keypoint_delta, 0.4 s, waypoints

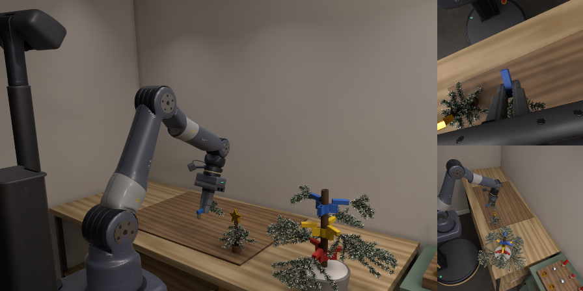R -66 455 1253, -24 94 -24, -69 0 72, 11. Base. Camera 590, -1 18 98, 100 4 0

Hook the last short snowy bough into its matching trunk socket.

R512432456483505540512504533 B500500500
